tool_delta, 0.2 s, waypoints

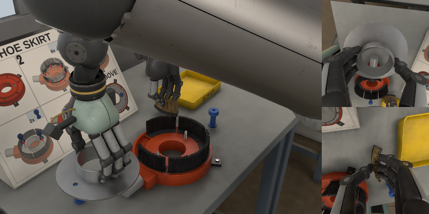R 11 529 903, 10 99 9, 64 -13 76, 2, tips 0 -11 145, 23 12 146, 0 9 147, -23 12 147. L -119 450 539, 0 100 1, -77 0 64, 74, tips 0 47 145, 23 -38 147, 0 -45 147, -23 -40 147. Base. Camera 593, 0 53 85, 100 0 0

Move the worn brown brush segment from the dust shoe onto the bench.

R499497518500500500499t500514493i500492497m500493497r500492497 L500500499500500500484t500486499i500505499m500512499r500506499 B500500501
